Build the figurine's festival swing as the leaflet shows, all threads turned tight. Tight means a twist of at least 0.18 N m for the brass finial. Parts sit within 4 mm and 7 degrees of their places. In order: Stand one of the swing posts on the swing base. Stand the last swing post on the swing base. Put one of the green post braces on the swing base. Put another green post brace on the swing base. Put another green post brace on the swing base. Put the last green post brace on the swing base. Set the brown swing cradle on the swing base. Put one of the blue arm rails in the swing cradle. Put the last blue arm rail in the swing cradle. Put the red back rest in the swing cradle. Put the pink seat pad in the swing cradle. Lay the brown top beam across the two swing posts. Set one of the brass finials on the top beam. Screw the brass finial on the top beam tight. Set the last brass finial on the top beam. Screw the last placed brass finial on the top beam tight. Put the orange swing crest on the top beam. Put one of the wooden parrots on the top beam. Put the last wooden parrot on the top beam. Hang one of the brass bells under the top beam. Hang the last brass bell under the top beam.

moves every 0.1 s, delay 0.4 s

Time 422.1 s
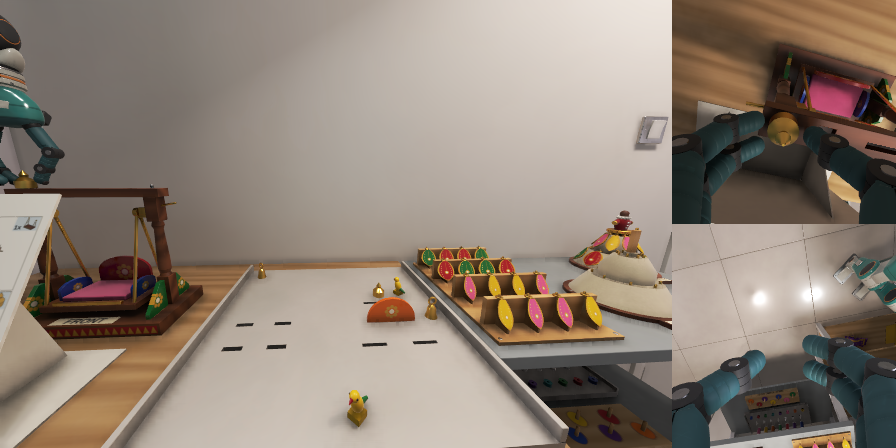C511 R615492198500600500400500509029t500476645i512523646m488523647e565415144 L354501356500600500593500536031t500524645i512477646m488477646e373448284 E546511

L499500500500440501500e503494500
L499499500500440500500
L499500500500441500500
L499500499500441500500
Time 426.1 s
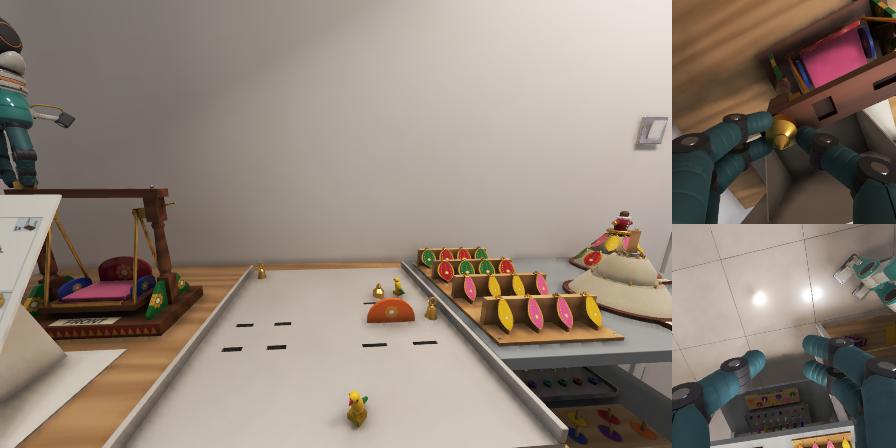C511 R615492198500600500400500509029t500476645i512523646m488523647e565415144 L354502356500600500590500456017t500517645i512483646m488484647e372450284 E546511

Lt500502500i500498500m500498500
Lt500503500i500497500m500497500
Lt500504500i500496500m500496500
Lt500504500i500496500m500494500
Lm500496500
hold
Lt500501500
L500500500500496500500
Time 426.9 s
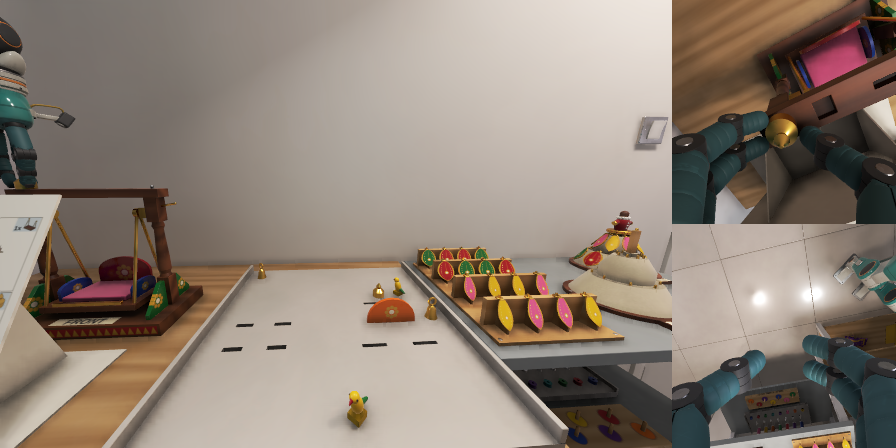C511 R615492198500600500400500509029t500476645i512523646m488523647e565415144 L354502356500600500590500456026t500522645i512479646m488480647e372450284 E546511

L500498500500477500500
L500497500500457500500e501498500
L500497501500447500500
L500499501500445500500
L500500501500444500500e502495501
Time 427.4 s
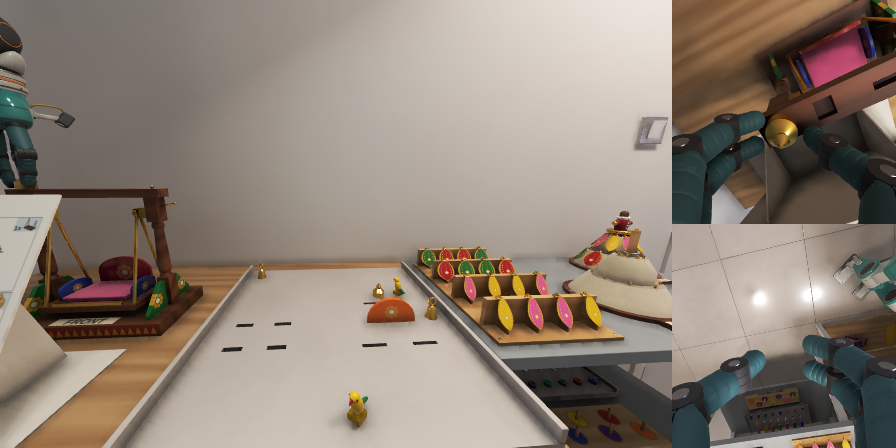C511 R615492198500600500400500509029t500476645i512523646m488523647e565415144 L354502356500600500591500458030t500524645i512477646m488477647e372450284 E546511

L500500501500444500500
L499500501500444500500
L499500501500444501500t500496500i500504500m500505500e502495501
L499501501500444501500
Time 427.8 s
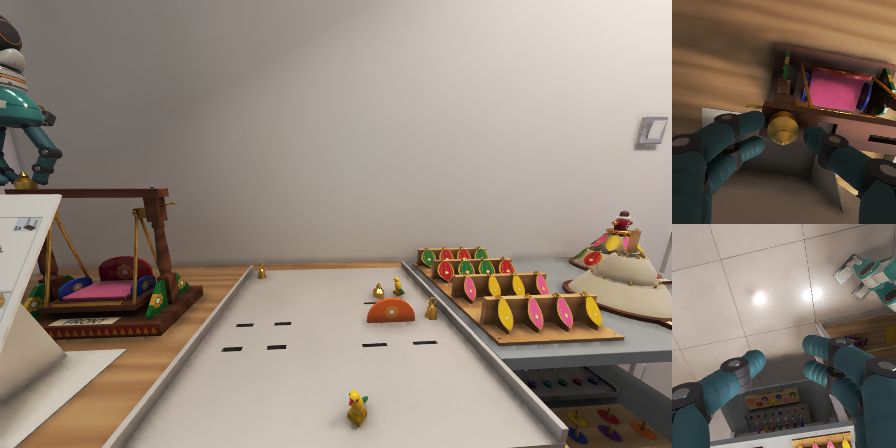C511 R615492198500600500400500509029t500476645i512523646m488523647e565415144 L354501356500600500596500527031t500524645i512477646m488477647e373448284 E546511

L499502500500448500500t500496500i500505500m500506500
L499503499500467500500t500496500i500505500m500505500
L500502500500492500500t500498500i500501500m500501500
L500501500500520500500t500493498i500504499m500506498
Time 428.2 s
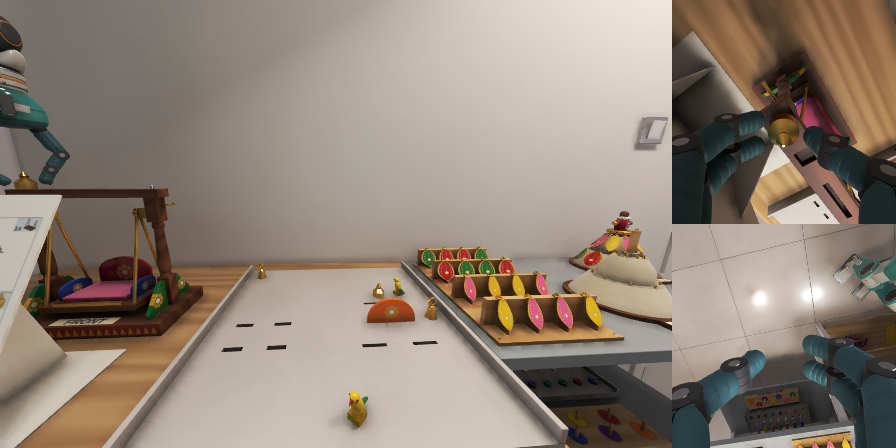C511 R615492198500600500400500509029t500476645i512523646m488523647e565415144 L354501357500600500546500589029t500524645i512477646m488477647e374446285 E546511

L500501500500542500500t500488495i500508497m500510496e497507499
L501500499500553500500t500486494i500510496m500512495
L501500499500555500500t500486494i500511496m500513495
L500500499500554500500t500486495
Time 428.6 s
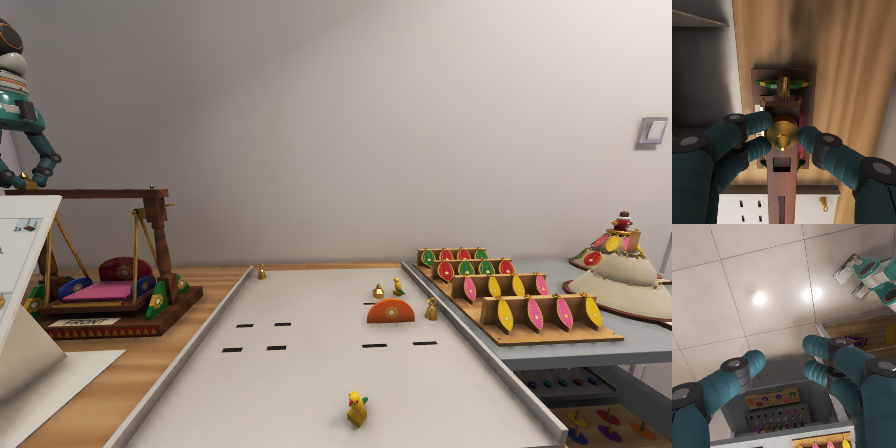C511 R615492198500600500400500509029t500476645i512523646m488523647e565415145 L353502357500600500500500600020t500520645i512483646m488482647e374445285 E546511

L500500499500554500500e496507499
L500500499500555500500t500485494i500511496
L500500499500555500500t500482493i500513496m500514495
L500500499500555500500t500480491i500514494m500516494e498506500
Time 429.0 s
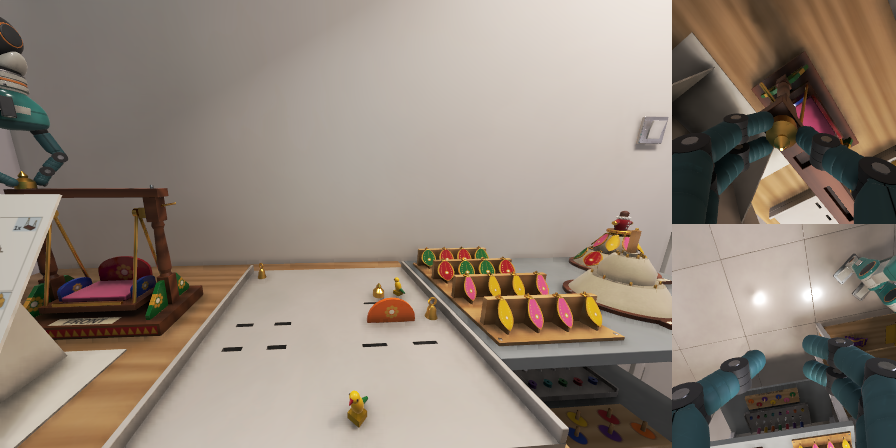C511 R615492198500600500400500509029t500476645i512523646m488523647e565415144 L354502357500600500564500577017t500518644i512484646m488484646e373447284 E546511

L500500499500551500500i500516494m500513495
L500500500500533500500t500482492m500509496
Lt500485494i500519493m500505498
Lt500488495i500519493m500499501
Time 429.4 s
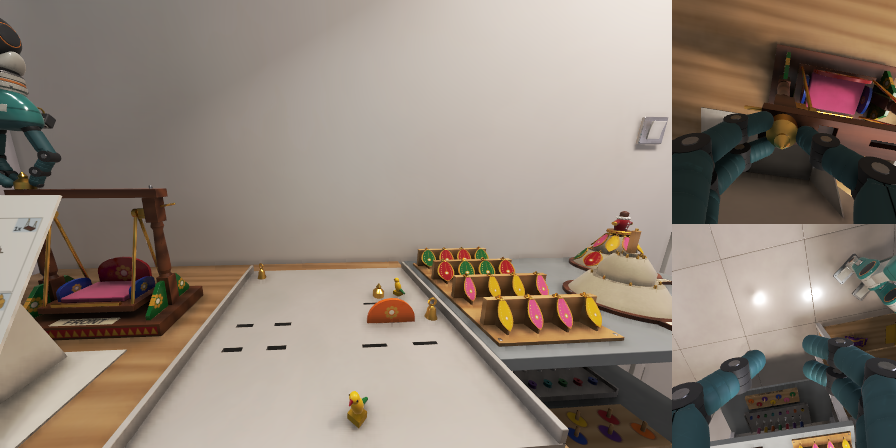C511 R615492198500600500400500509029t500476645i512523646m488523647e565415144 L354502356500600500600500508016t500518645i512483646m488486646e372449283 E546511

Lt500489495i500516494m500496502
Lt500490496i500515495m500495502
Lt500491496i500516494
Lt500492497i500519493
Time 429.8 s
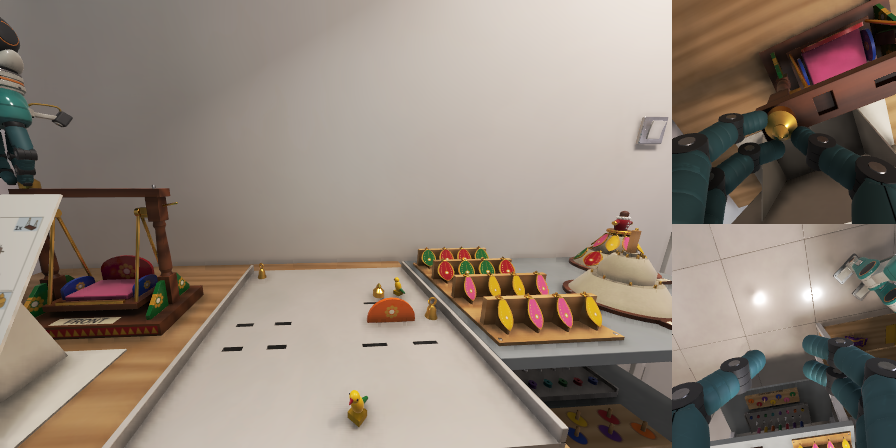C511 R615492198500600500400500509029t500476645i512523646m488523647e565415145 L354502356500600500592500461010t500514644i512480647m488494643e371450283 E546511

L501500501i500520492
L501498501t500494498i500514495m500499500
Lt500498499i500504499m500501500
Lt500500499i500499500m500500499
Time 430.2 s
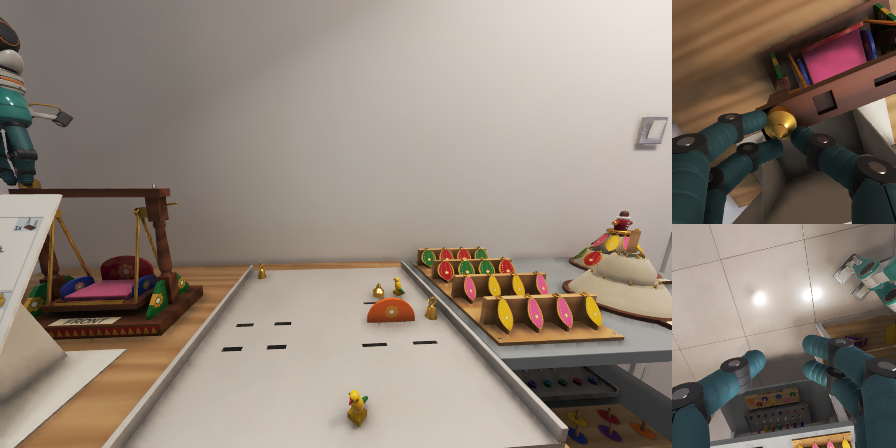C511 R615492198500600500400500509029t500476645i512523646m488523647e565415145 L354502356500600500592500461012t500514644i512479647m488491644e371450283 E546511

Lt500502500i500497500m500499500
Lt500503500i500497500m500497500
Lt500505500i500496499m500494500
Lt500509501i500494499m500484501
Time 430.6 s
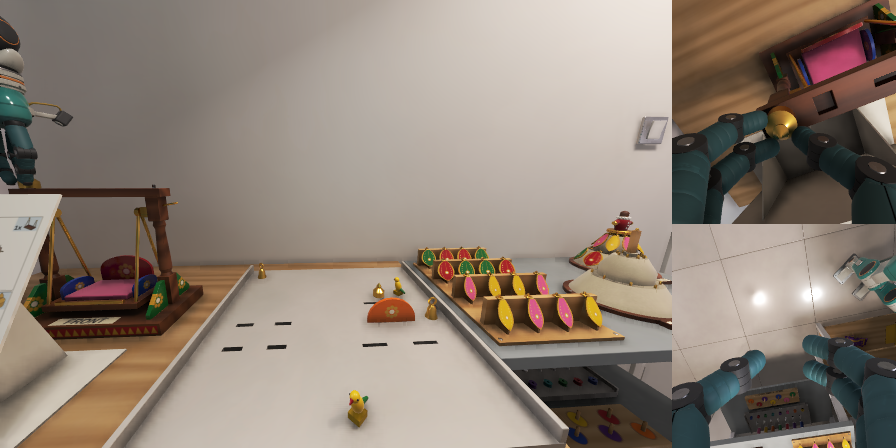C511 R615492198500600500400500509029t500476645i512523646m488523647e565415144 L354501356500600500592500461014t500515644i512479647m488489645e372450283 E546511

Lt500509502i500497500m500482502
Lt500507501i500499500m500487502
Lm500496501
Lt500502500i500501500
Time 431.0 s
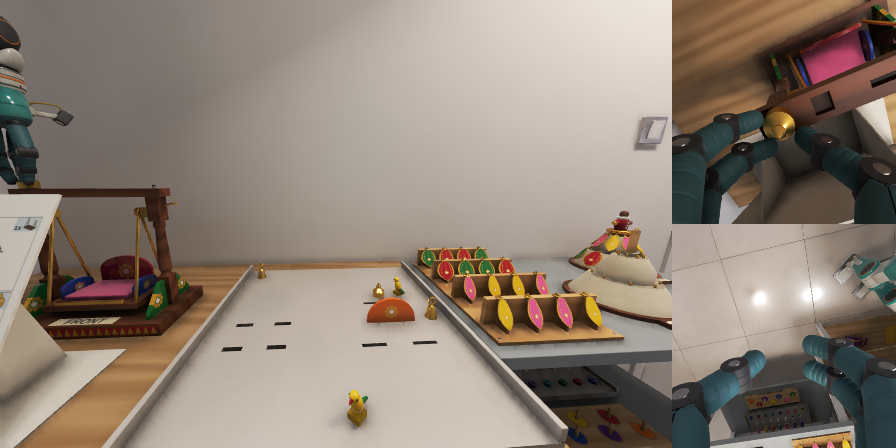C511 R615492198500600500400500509029t500476645i512523646m488523647e565415144 L354501356500600500592500461020t500518644i512475647m488487644e372450283 E546511

L500497500
L500495500m500501500
hold
hold
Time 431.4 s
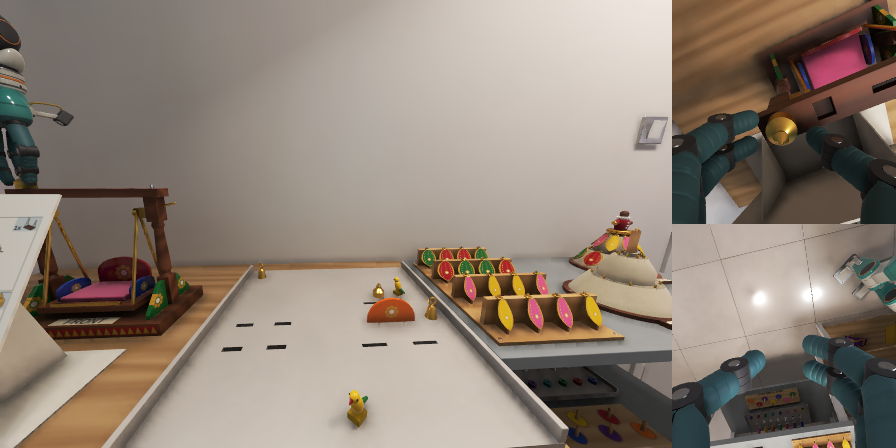C511 R615492198500600500400500509029t500476645i512523646m488523647e565415144 L354501356500600500592500461038t500527645i512472647m488471646e372450283 E546511

hold
L500503500
L501506500500497500500
L501506500500478500500
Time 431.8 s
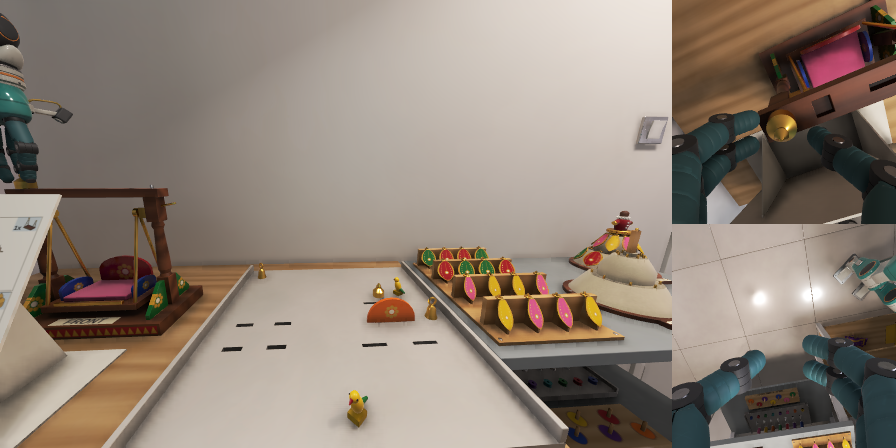C511 R615492198500600500400500509029t500476645i512523646m488523647e565415144 L354500356500600500592500461038t500527645i512473647m488473646e372450284 E546511

L500504501500461500500e500500501
L500502501500470500500
L500502500t500497500i500504500m500504500
L500501500500498500500t500489500i500512500m500512500
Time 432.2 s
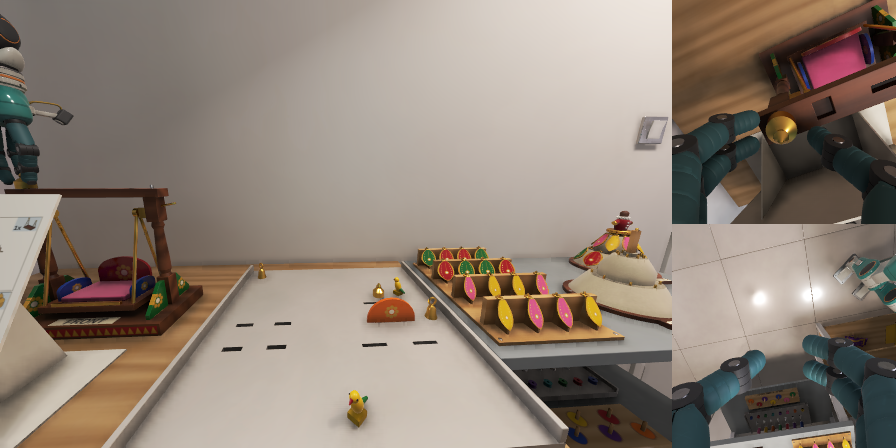C511 R615492198500600500400500509029t500476645i512523646m488523647e565415144 L354501356500600500592500462038t500527645i512473647m488473646e372450283 E546511

Lt500494500i500505500m500505500
Lt500495499i500504499m500504499
Li500503498m500500499
Lt500494498i500507498m500505499
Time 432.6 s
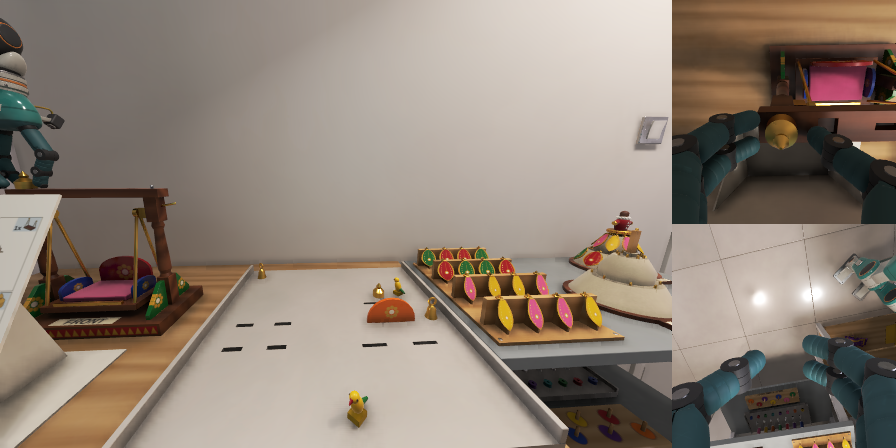C511 R615492198500600500400500509029t500476645i512523646m488523647e565415144 L354502356500600500600500499036t500527645i512474647m488473646e372450283 E546511

Lt500494498m500505499
Lt500494498i500506499m500505499
Lt500493498i500506499m500504499
Li500507498m500504499
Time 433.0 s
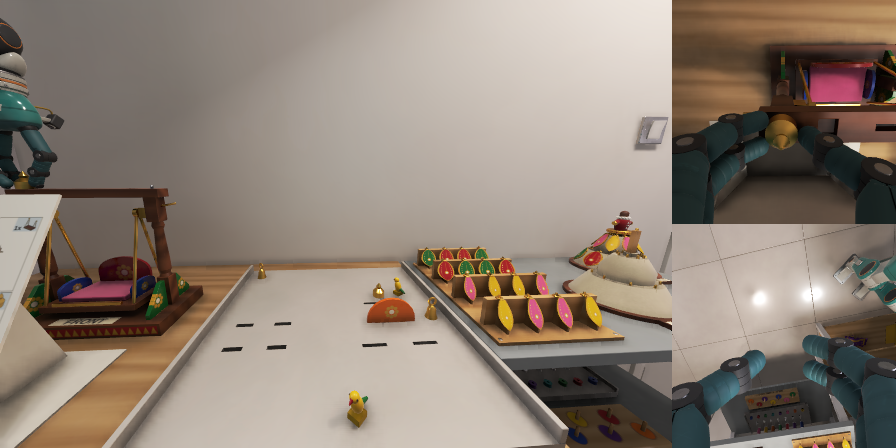C511 R615492198500600500400500509029t500476645i512523646m488523647e565415144 L354502356500600500600500500022t500520645i512480646m488480646e372450283 E546511

Lt500492498m500505499
Lt500491497i500509497m500506498
Lt500490496m500507498
Lt500489496i500510497m500508498
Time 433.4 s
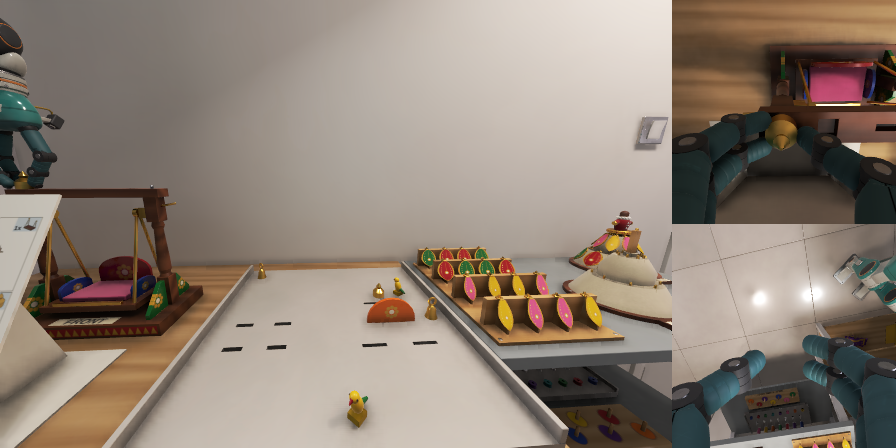C511 R615492198500600500400500509029t500476645i512523646m488523647e565415144 L354502356500600500600500499018t500518644i512482646m488483645e372450284 E546511

Lt500488496i500511497
Lt500487495i500512496m500509497
Lt500486495
L500500500500503500500t500485494i500513495m500510496
L500500500500510500500t500484493i500514495m500511496
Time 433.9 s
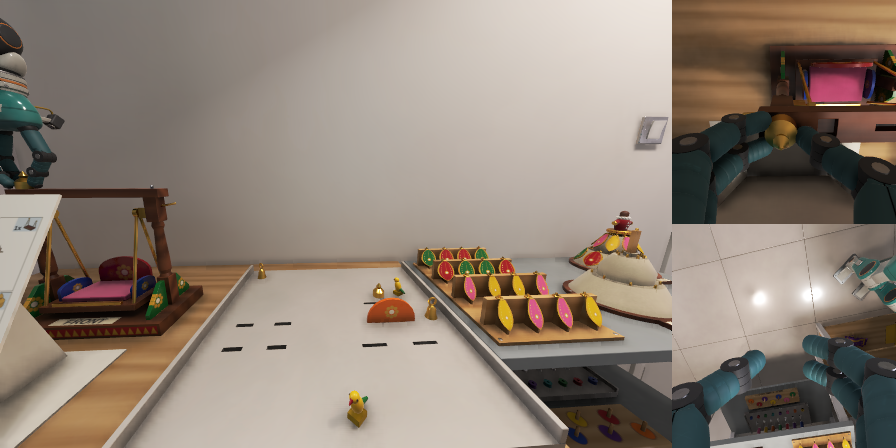C511 R615492198500600500400500509029t500476645i512523646m488523647e565415144 L354502356500600500600500499017t500517645i512482646m488484646e372450284 E546511

L500500499500516500500i500515495
L500500499500518499500t500483493m500512496
L500500500500519499500t500482492i500516494
L500500500500519500500i500517494
L500500500500517500500t500481491i500518493m500512495
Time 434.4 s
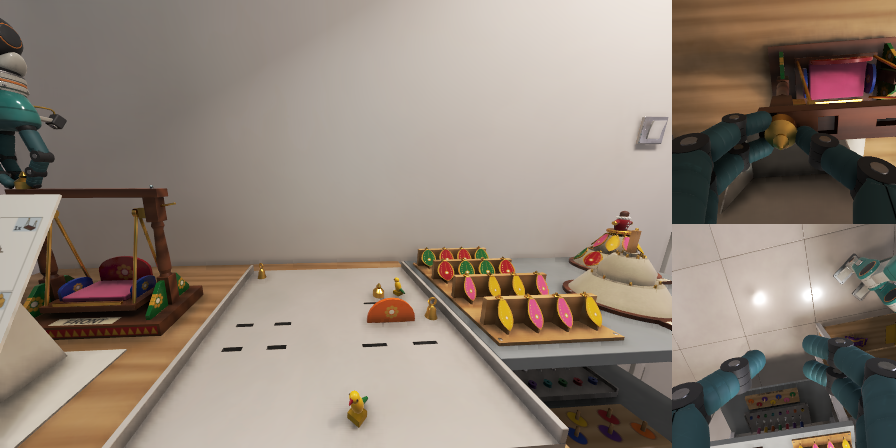C511 R615492198500600500400500509029t500476645i512523646m488523647e565415144 L354502356500600500599500490016t500517645i512482646m488484646e372450283 E546511

L500500500500510500500t500480491i500519493
L501500500t500479490i500521491m500511495
hold
hold
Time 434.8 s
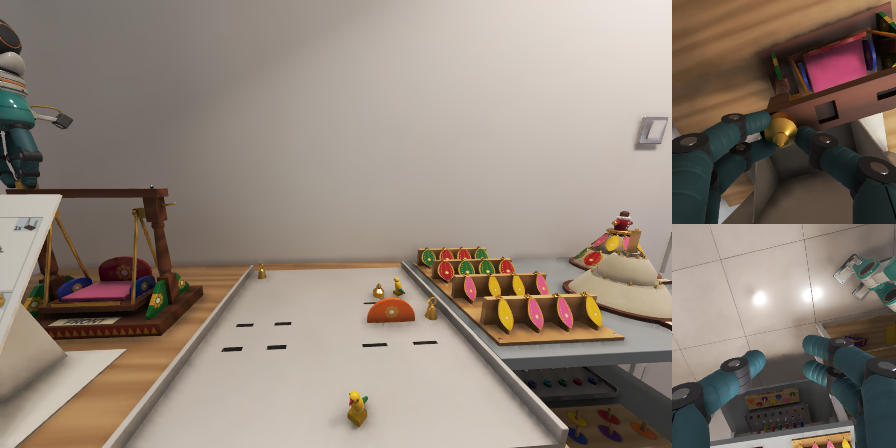C511 R615492198500600500400500509029t500476645i512523646m488523647e565415144 L354502356500600500593500464015t500516644i512482647m488486645e372450283 E546511

Lt500478489i500523491m500513495
hold
Lt500476488i500524490m500514494
Lt500485494i500515495m500508497
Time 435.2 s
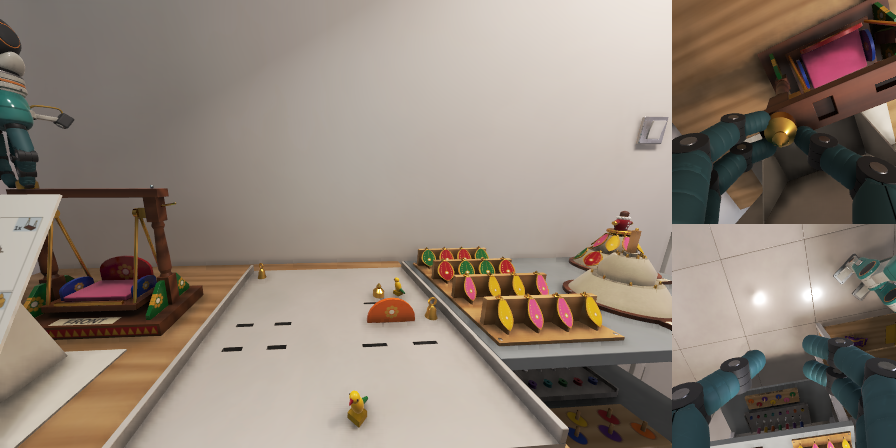C511 R615492198500600500400500509029t500476645i512523646m488523647e565415144 L354502356500600500591500459015t500516644i512481647m488487645e372450283 E546511

Lt500498499i500503499m500501499
Lt500501500i500499500m500499500
Lt500503500i500498500m500498500
Lt500504500i500497500m500497500
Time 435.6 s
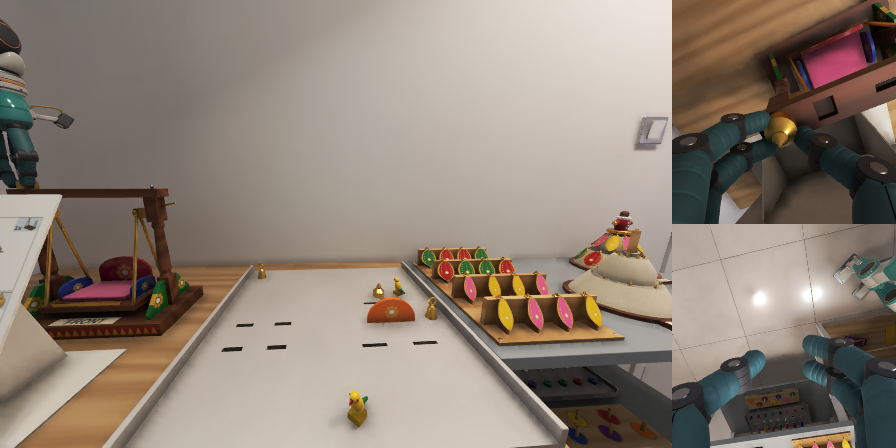C511 R615492198500600500400500509029t500476645i512523646m488523647e565415144 L354502356500600500591500459015t500516644i512481647m488487645e372450283 E546511

Lt500507500i500495500m500492500
Lt500508501i500493500m500488501
Li500496500m500488501
Lt500504501m500494501
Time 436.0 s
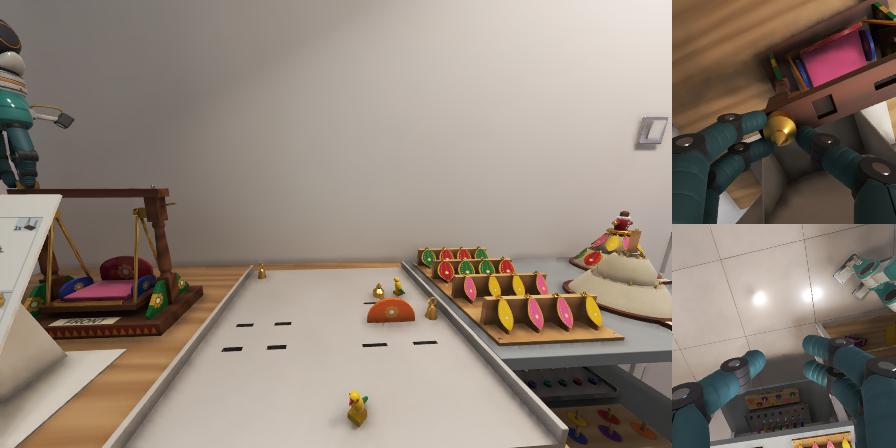C511 R615492198500600500400500509029t500476645i512523646m488523647e565415144 L354502356500600500591500459020t500518645i512478647m488484646e371450283 E546511

Lm500499500
Lm500501500
L500497500t500501500
L500496500
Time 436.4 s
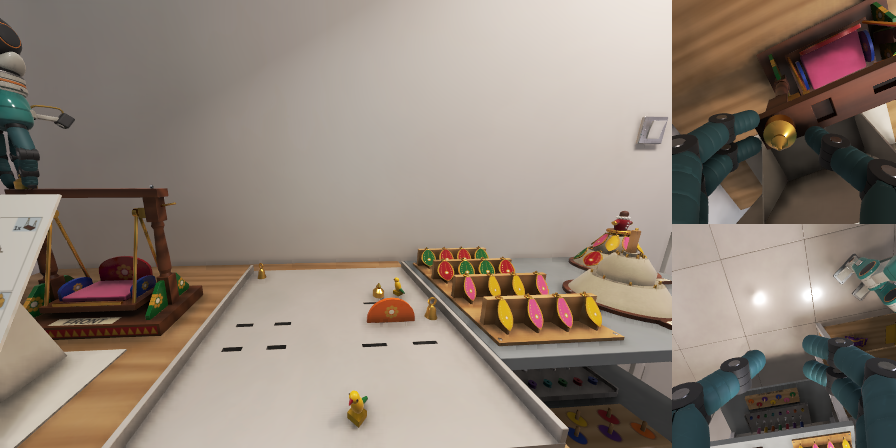C511 R615492198500600500400500509029t500476645i512523646m488523647e565415144 L354502356501600500591500459036t500526645i512472647m488473646e371450283 E546511

L500497500
hold
hold
hold
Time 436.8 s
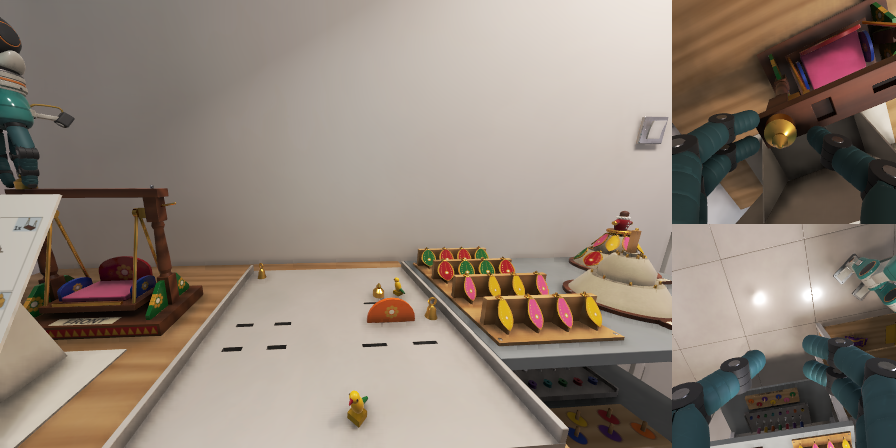C511 R615492198500600500400500509029t500476645i512523646m488523647e565415144 L354502356501600500591500459038t500528646i512472647m488473646e372450283 E546511

L500502500500497500500
L500503500500478500500e499501500
L500503500500462500500
L500502500500470500500
Lt500495500i500505500m500504500
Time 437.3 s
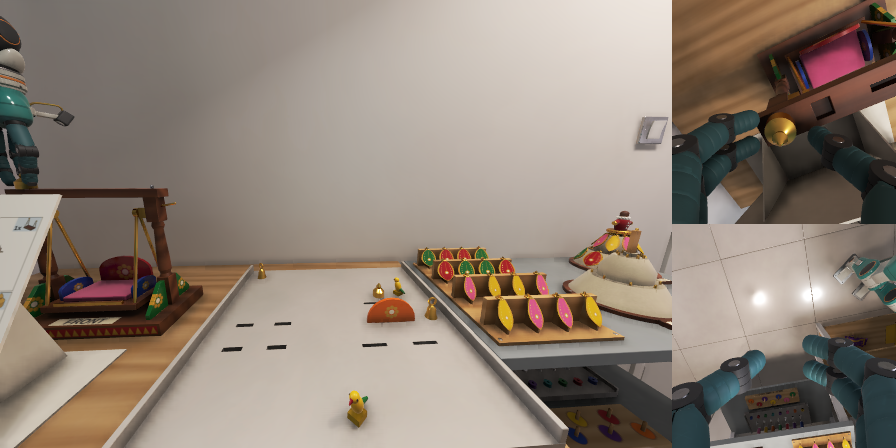C511 R615492198500600500400500509029t500476645i512523646m488523647e565415144 L354501356501600500591500459038t500528646i512472647m488473646e372450283 E546511

L500501501500498500500t500488500i500512500m500512500
Lt500494499i500505499m500504500
L500500500t500498500i500501499m500502500
Lt500498500i500504499m500501500
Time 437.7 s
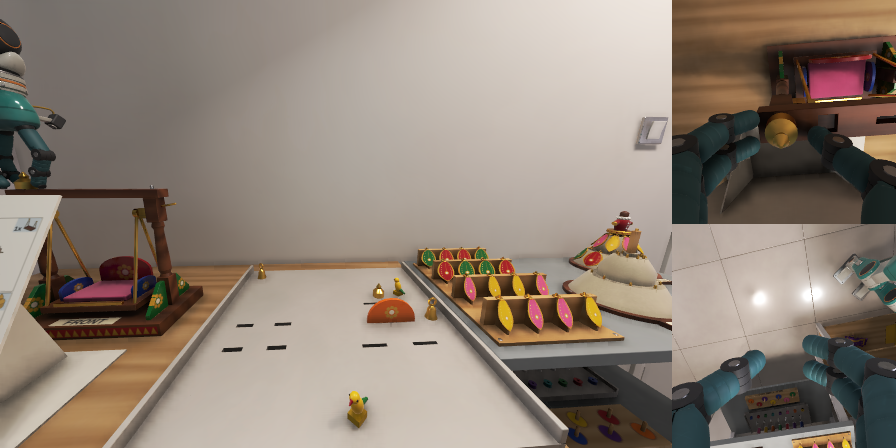C511 R615492198500600500400500509029t500476645i512523646m488523647e565415144 L354503356501600500600500495038t500528646i512472647m488473646e372450283 E546511

Lt500489497i500511497m500508498
Lt500490497i500510498m500507498
Lt500495498i500508498m500504499
Lt500494498i500509498
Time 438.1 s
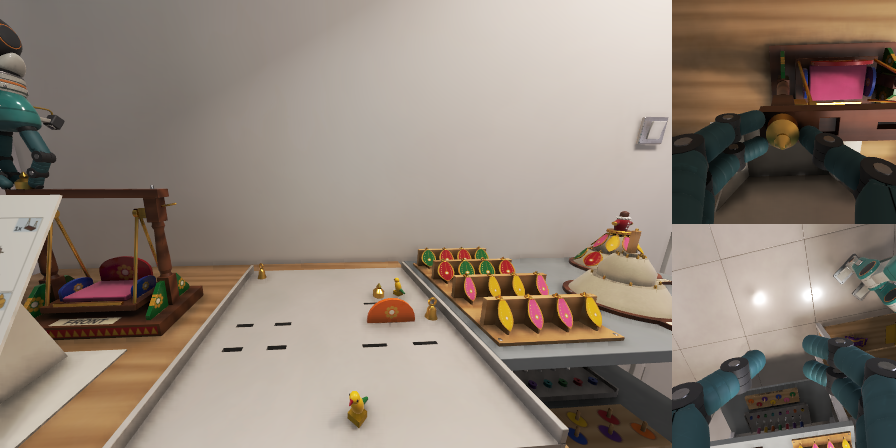C511 R615492198500600500400500509029t500476645i512523646m488523647e565415144 L354503356500600500600500497026t500521645i512477647m488480646e372450283 E546511

Li500510497
Lt500492497i500511497m500503499
Lt500491497i500512497m500504499
hold
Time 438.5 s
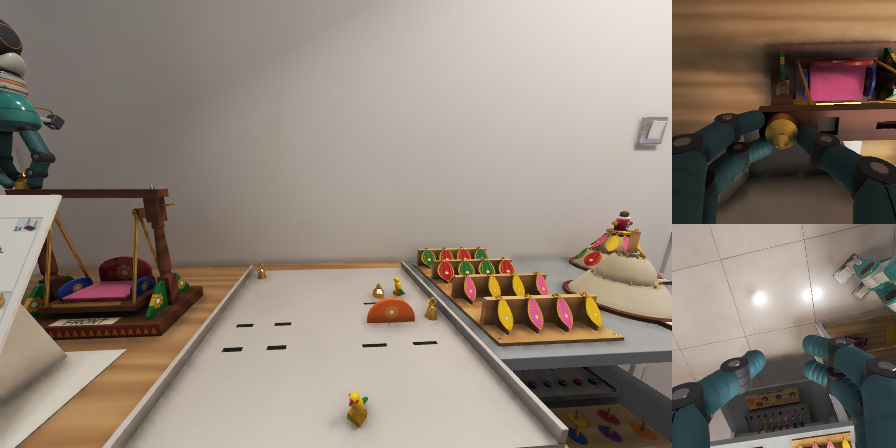C511 R615492198500600500400500509029t500476645i512523646m488523647e565415144 L354503356500600500600500497021t500518645i512476647m488484646e372450283 E546511

Lt500489496i500513496m500505498
hold
Lt500488495i500515496m500506498
hold
Lt500490496i500512497m500505499
Lt500497499i500504499m500502500
Lt500501500i500499500m500499500
Lt500502500i500498500m500498500
Lt500503500i500496500m500496500
Lt500504500i500495500m500496500
Lt500508500m500492500
Li500499499
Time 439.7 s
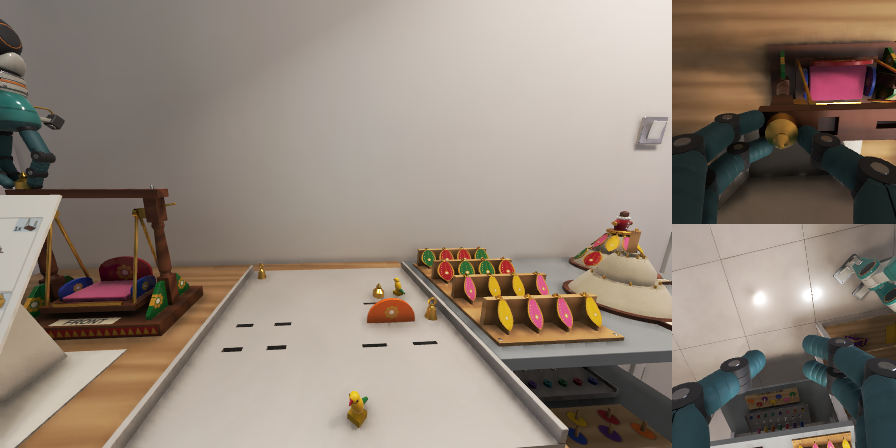C511 R615492198500600500400500509029t500476645i512523646m488523647e565415144 L354503356500600500600500497022t500519645i512476647m488483646e372450283 E546511

Li500501499m500494500
hold
Lm500498501
L500498500
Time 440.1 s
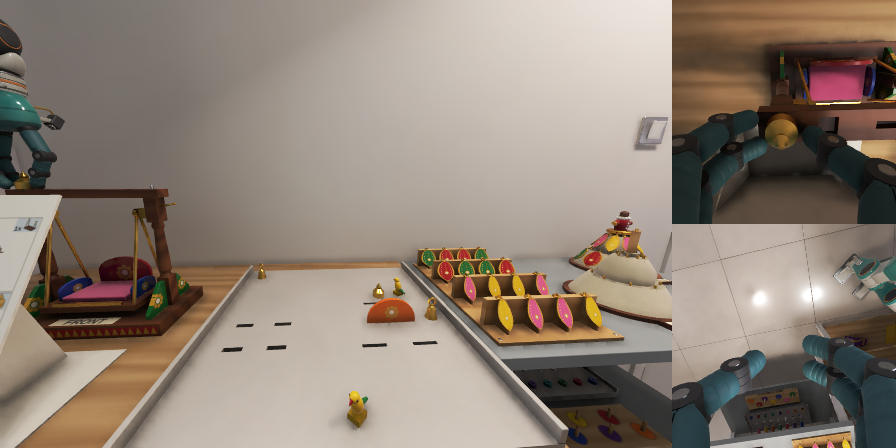C511 R615492198500600500400500509029t500476645i512523646m488523647e565415144 L354503356500600500600500497033t500525645i512472647m488478646e372450283 E546511

L500496500
L500496500
hold
hold
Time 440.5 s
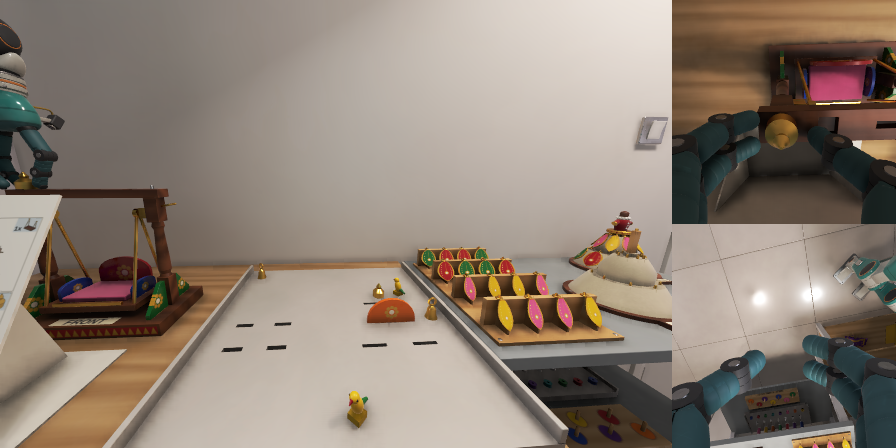C511 R615492198500600500400500509029t500476645i512523646m488523647e565415144 L354503356501600500600499497038t500528645i512473647m488473646e372450283 E546511

hold
L500501500
L501502500500496500500
L501503501500478500500
L500503501500462500500e501499501
L500502500500470500500
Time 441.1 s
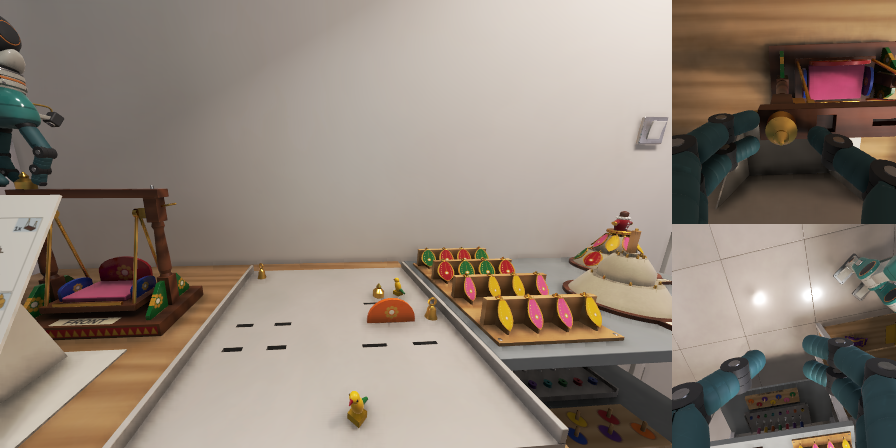C511 R615492198500600500400500509029t500476645i512523646m488523647e565415144 L354501356501600500600499497038t500528645i512473647m488473647e372449283 E546511

L500501500500488500500t500496500i500504500m500505500
Lt500489500i500512500m500512500
Lt500498500i500501500m500502500
Lt500491497i500507498m500508497
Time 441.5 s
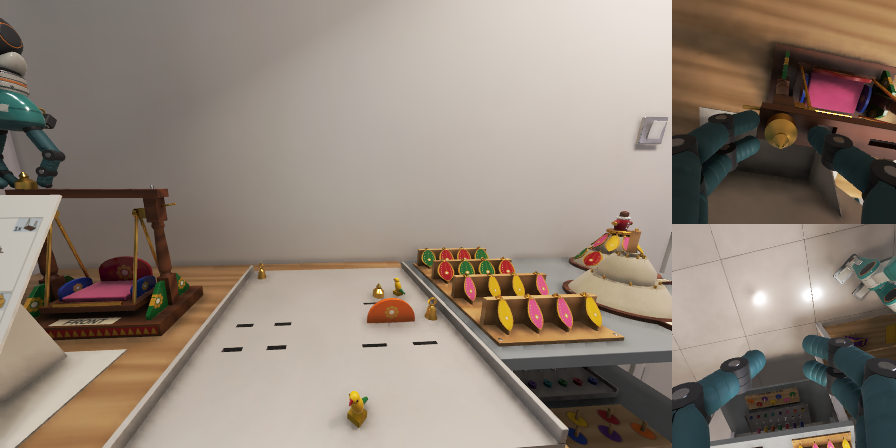C511 R615492198500600500400500509029t500476645i512523646m488523647e565415144 L354502356500600500597500526038t500528645i512473647m488473647e372449284 E546511

Lt500484494i500513496m500514495
Lt500478491i500518494m500518494
Lt500482493
hold
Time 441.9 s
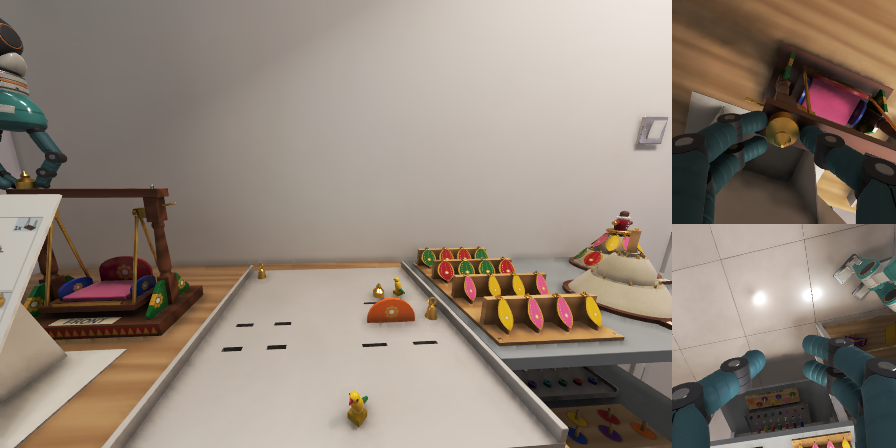C511 R615492198500600500400500509029t500476645i512523646m488523647e565415144 L354503356500600500593500536025t500521645i512479647m488479647e372449284 E546511

hold
Lt500485494i500513496m500511497
Lt500489496i500510497m500508498
hold
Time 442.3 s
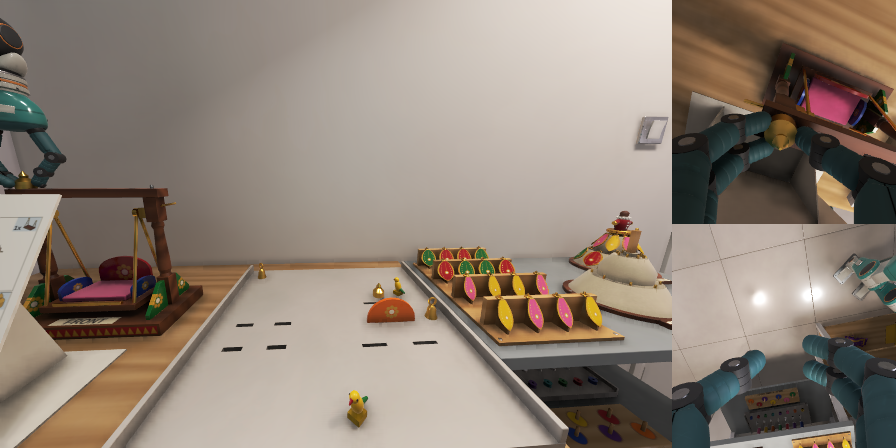C511 R615492198500600500400500509029t500476645i512523646m488523647e565415144 L354503356500600500593500536016t500516644i512482645m488484645e372449284 E546511

Lm500508497
L500501500t500486494i500512496m500510496
Lt500481491i500516494m500514494
L500501500500501500500t500480491
L500501500500508500500i500517494
L500500500500515500500t500479490i500518493m500515494
L500500500500518500500t500476488i500520492m500518493
L500501500500519500500t500473485i500523490m500520491
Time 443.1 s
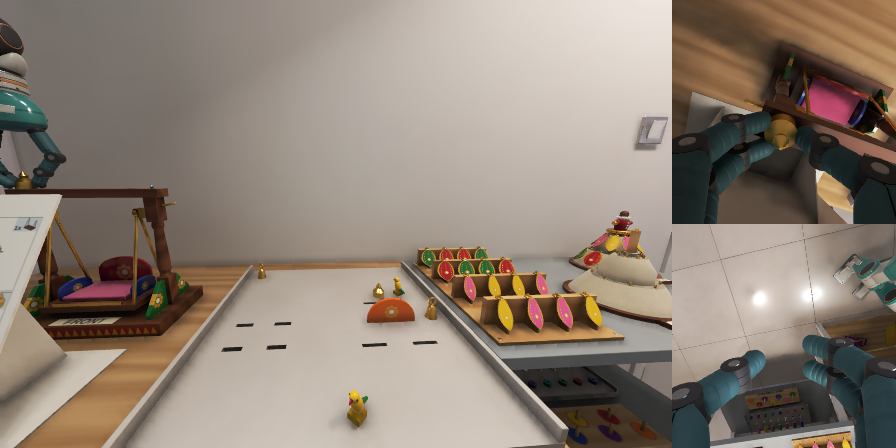C511 R615492198500600500400500509029t500476645i512523646m488523647e565415144 L354503356500600500593500536016t500516644i512482646m488485645e372449284 E546511

L500500499500519500500t500472484i500525489
L500500499500518500500
L500500500500512499500
hold
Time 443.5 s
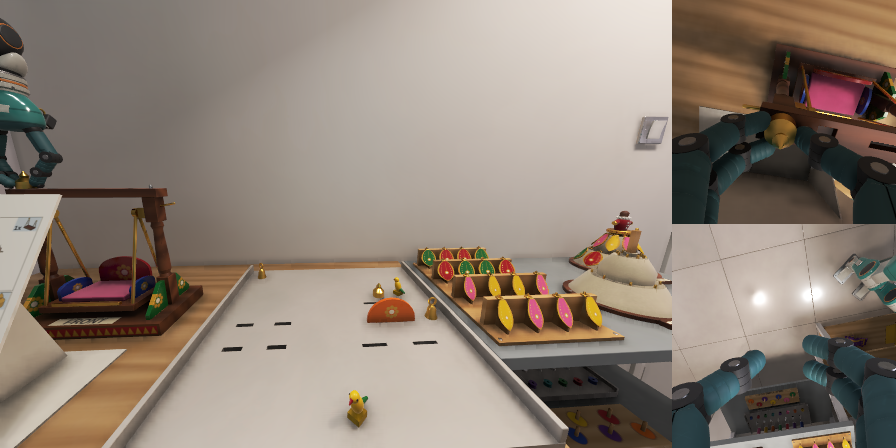C511 R615492198500600500400500509029t500476645i512523646m488523647e565415144 L354503356500600500599500516015t500516644i512482646m488486645e372449284 E546511

L500500500500502500500
hold
Lt500479489i500520492m500514494
Lt500493497i500507498m500505498
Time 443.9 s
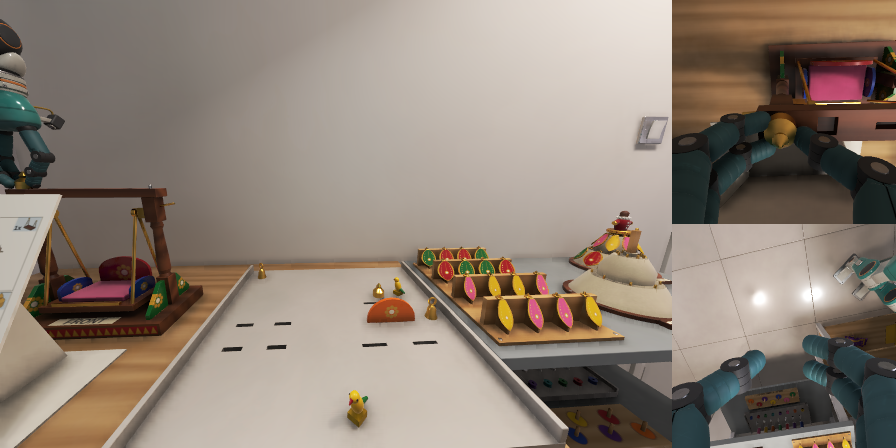C511 R615492198500600500400500509029t500476645i512523646m488523647e565415144 L354503356501600500600499496015t500516644i512482646m488486645e372449283 E546511

Lt500501500i500499500m500499500
Lt500502500i500498500m500498500
Lt500503500i500497500m500496500
Lt500503500i500497500m500495500
Lt500506501i500495500m500491501
